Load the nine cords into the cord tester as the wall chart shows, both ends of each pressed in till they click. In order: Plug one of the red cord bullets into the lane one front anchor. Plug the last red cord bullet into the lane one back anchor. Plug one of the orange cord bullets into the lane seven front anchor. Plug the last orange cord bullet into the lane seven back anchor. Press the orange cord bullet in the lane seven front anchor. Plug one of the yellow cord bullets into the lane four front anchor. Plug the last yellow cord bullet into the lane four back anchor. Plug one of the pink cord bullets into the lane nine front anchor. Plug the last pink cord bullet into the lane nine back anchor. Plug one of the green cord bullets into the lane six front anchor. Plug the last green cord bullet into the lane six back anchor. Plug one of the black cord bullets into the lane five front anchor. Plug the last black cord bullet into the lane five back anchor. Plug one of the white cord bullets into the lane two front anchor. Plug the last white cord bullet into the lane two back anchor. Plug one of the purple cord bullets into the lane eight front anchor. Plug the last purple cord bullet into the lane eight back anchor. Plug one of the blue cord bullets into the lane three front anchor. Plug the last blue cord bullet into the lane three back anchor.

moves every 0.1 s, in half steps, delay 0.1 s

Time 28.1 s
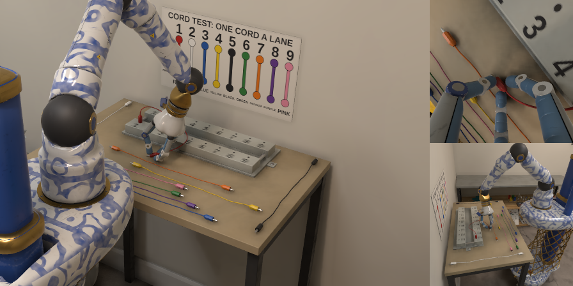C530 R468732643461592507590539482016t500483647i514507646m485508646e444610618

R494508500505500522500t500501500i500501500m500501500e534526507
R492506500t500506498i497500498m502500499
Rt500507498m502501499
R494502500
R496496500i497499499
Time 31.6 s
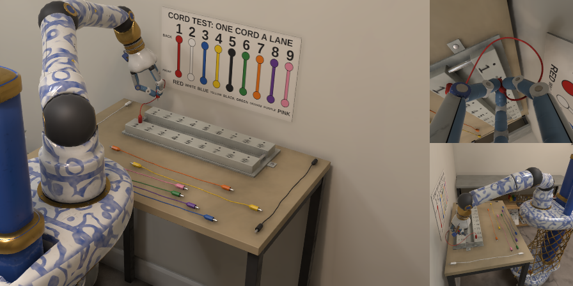C530 R465712702541591501590459517006t500489644i511505645m489505644e410632628

R504530502i475490483
R502516500
hold
R500500498502500500500
hold
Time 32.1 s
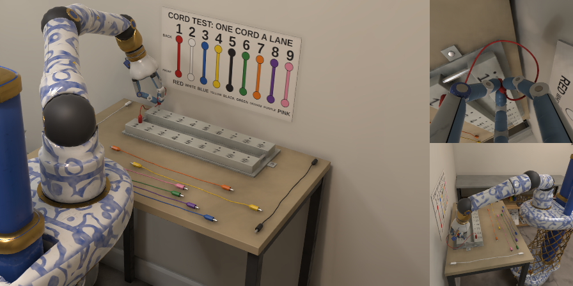C530 R466717702541591502590459517006t500490644i510505645m489505644e411636629

hold
hold
hold
hold
R500504500504498502500t500513493i475490482m524492485
R500508498510496502500
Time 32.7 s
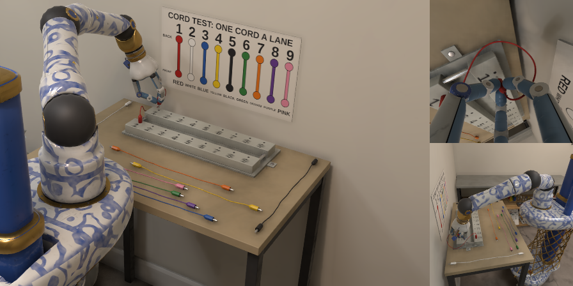C530 R466718702541591502590459517006t500490644i510505645m489505644e411635629

R500508498
R500506498
R500510500
R500512500
R500508500
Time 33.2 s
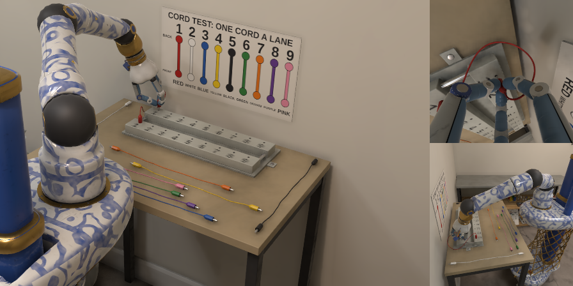C530 R466720702541591507590459517006t500490644i510505645m490506644e409634628

Rt500512493i474490481m524491484
hold
hold
hold
R502510500
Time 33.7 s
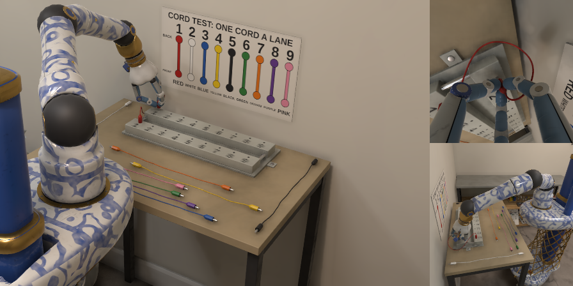C530 R465721702541591507590459517006t500490644i510506645m489506644e409634628

R502518498
R500522498
R500524500t500511494i474490482
R502522500
hold
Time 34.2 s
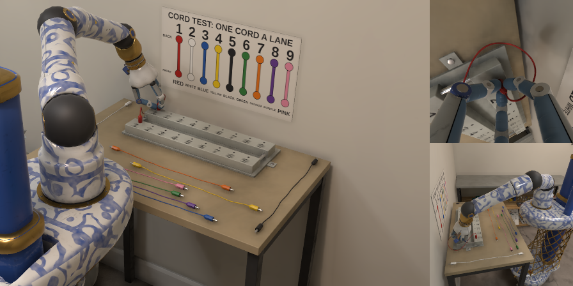C530 R465723702541591507589459517006t500491643i510507644m489507644e409635629

R502512500500500502500t500514492i478486484m521487485
hold
Rt500510494i483490489m517490489
R502506500t500503498i494497497m506497497
R500500500500500498500t500499500i500501500m500501500
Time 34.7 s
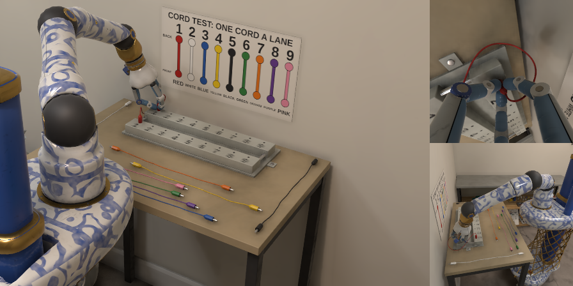C530 R465723702540591508590459517006t500491643i510506644m489507644e409635629

Rt500499500i501501500m500501500
Rt500498500i501501500m499501500
Rt500498500i501501500m499501500
Rt500493501i505503500m495503500
Rt500490502i507504501m493504501
hold
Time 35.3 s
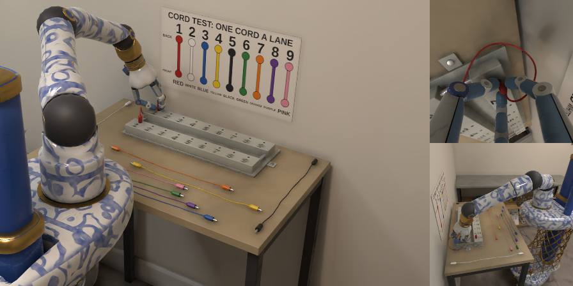C530 R465723702541591508589458517014t500487644i513508645m486509645e409635629

Rt500491502i504502501
R500498500t500491503m499500501
R500484500t500491504i502500501m499500501
R500468498498500502500t500496503i499499501m500499501
R496446490498504504500t500504500i497498500m503498500
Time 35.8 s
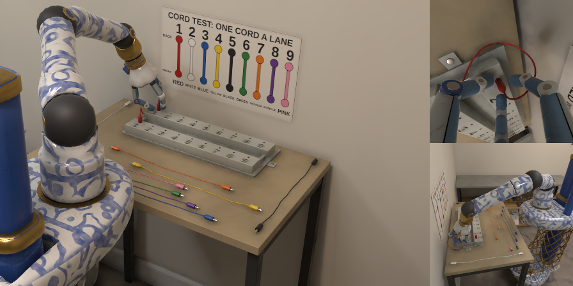C530 R465722702541591508589458517030t500476646i519511646m480512646e409634628

R491434478498510508500t500507499i496498500m504498500
R476444449499520518500t500503499i498499499m502499499e491442474
R463464419497530528500t500501500i498499500m501499500
R457484401499536534500t500501500m501499500
R454498396499540540500
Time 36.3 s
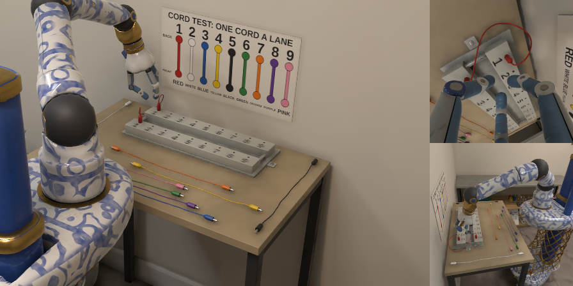C530 R460709692530595502595470504023t500480646i516509646m483510646e407620622

R456502395501544542500
R456504397505544542500i499499500m501500500
R459506401507540538500i501500500e524434447
R461510407509536534500e524442449
R467524421509530528500i501501500
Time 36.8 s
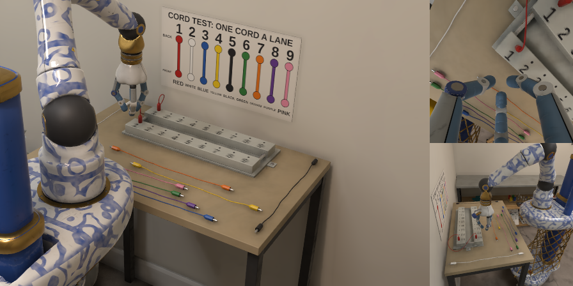C530 R448709664495600503594506467020t500481646i515509646m484509646e412600608

R474538437507524522500
R485548463504518514500
R493550482504512510500
R500542494
R502530498
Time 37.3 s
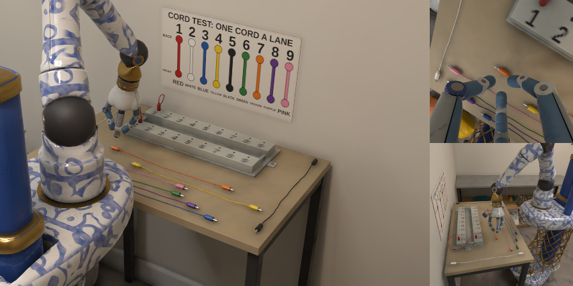C530 R441720651479597512583524450021t500481646i516509646m484509646e419596605

hold
R500504500
hold
hold
R498516500500498500500
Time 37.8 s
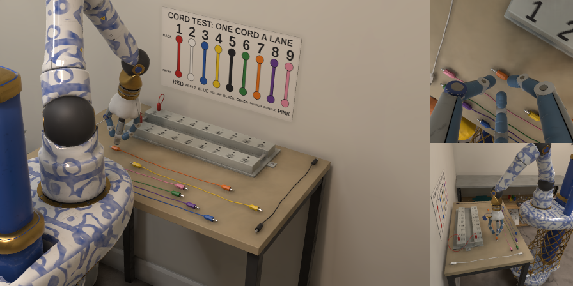C530 R441724650478597513583525450021t500481646i516509646m484509646e420598608

R498532502500496500500
R500534502
R500524500
R500516500
R500512500
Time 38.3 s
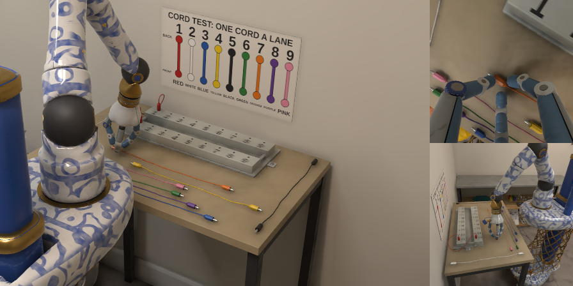C530 R441731651478597512584525451021t500481646i516509646m484509646e421602612

R498508500
R494502502502500502500
R494506502506500514500
R496508502513500526500t500502500i498499500m502499500e552510512
R498508502519500531500t500499500i496498500m504498500e563516514
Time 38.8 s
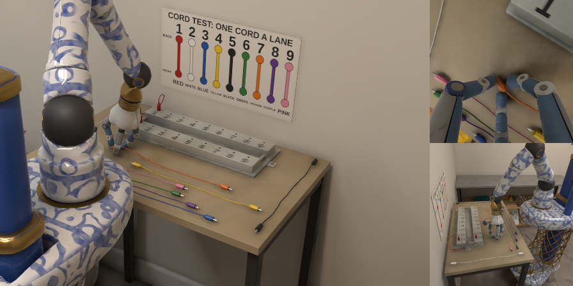C530 R440732651471595515582532452020t500482646i516509646m484509646e424603613

R496508504519500531500e563520514
R494506504513500520500i498499501m502499501e540516511
R494504504504500508500t500502500i500501500m500501500
Rt500505499i497500499m503500499
hold
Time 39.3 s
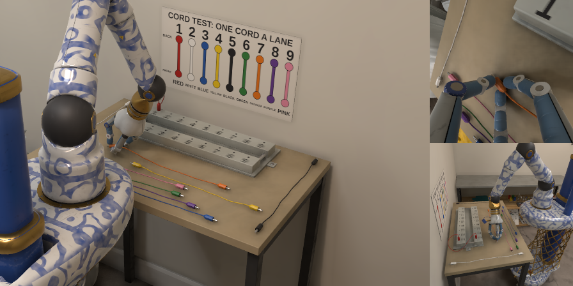C530 R438732652456586525574551456014t500482646i512505645m488505645e435606616

R498494500m503500499
R498484500
R500474500t500501499i497499498
R500468500m504499498
R500462500i496499498
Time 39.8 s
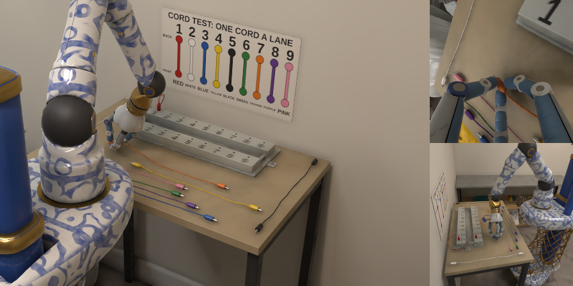C530 R438729652456586525574551456012t500485645i512506645m488506645e435603614

R500460498
R502474500
R500490500
hold
R500500500
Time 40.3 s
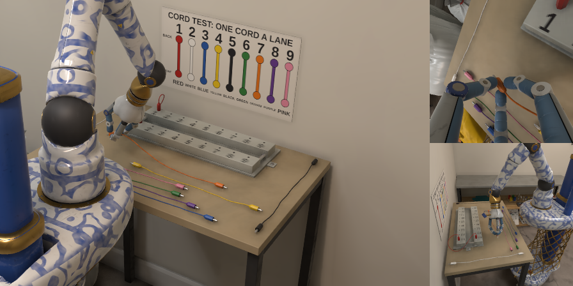C530 R438722652456586525574551456012t500485645i512506645m488506645e434598609

R500498500t500502499i494498497m506498497
R500484500t500509496i486494492m514494492
R504466500498500496500t500515492i478489485m522489485
R522450499496498490500t500515492i477489484m523489484
R544446496491498484500
R572458495485498477500
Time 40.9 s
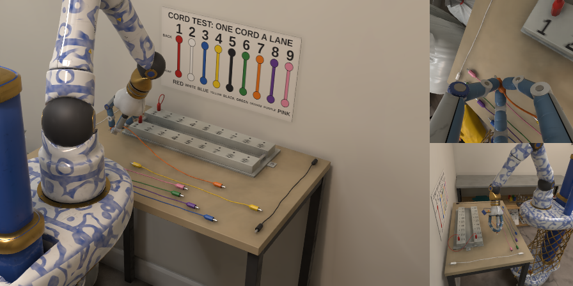C530 R440716652459588524576548456007t500488644i511504644m489505644e432594604

R598474495481496469500m523490484e480502503
R610486494477496461500t500512493i477490484e475516521
R614494494476496457500e473526531
R614496494476494455500
R614496494474494453500
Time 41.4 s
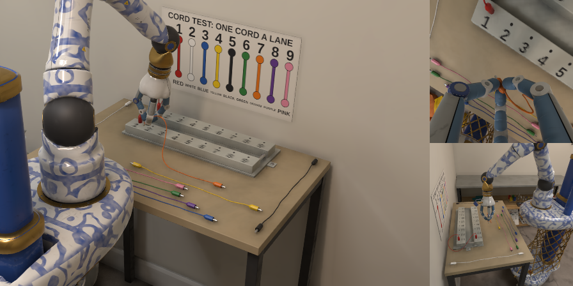C530 R466709650486599507587516453007t500488644i511504644m490505644e427595605

R612496494476496453500
R608498492478496455500
R604498492481496461500
R596500495485496465500t500512494i476491484m524491484
R584508493487496470500
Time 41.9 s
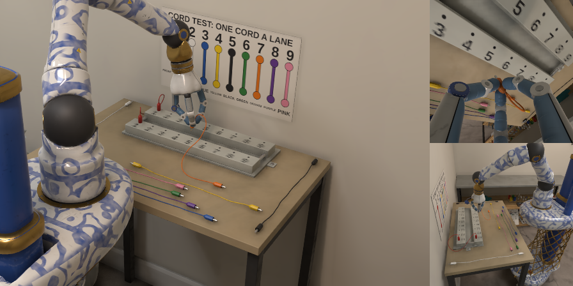C530 R496708648524596487587473458007t500488644i511504644m490505644e423607616

R570518494489498476500
R546532496493498482500
R524542499496498488500
R510538498
R504528498498500496500
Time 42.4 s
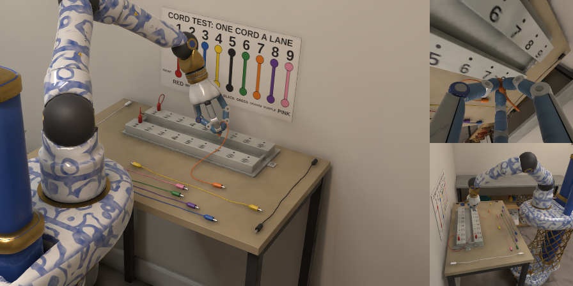C530 R512713647542589480581454463007t500488644i510505644m490505644e424619624

R500516498
Ri475492484m524491483
hold
hold
hold
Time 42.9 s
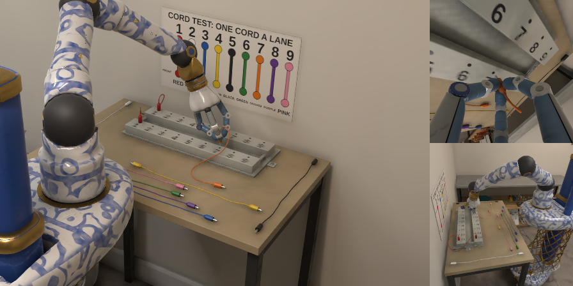C530 R513717647543588479580452464007t500489644i510505644m490505644e424622626

hold
Rt500511494i475492483m525492482
hold
hold
Rt500510495
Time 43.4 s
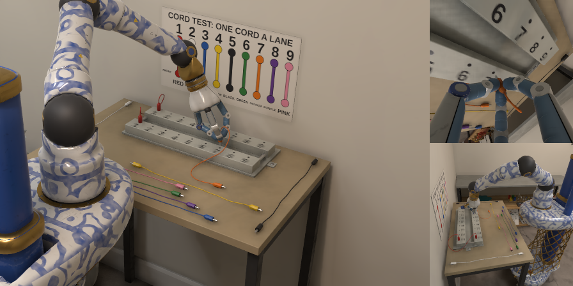C530 R513717647543588479580452464007t500489644i510505644m490505644e424622626

hold
hold
hold
Rm526491482
Ri474492482
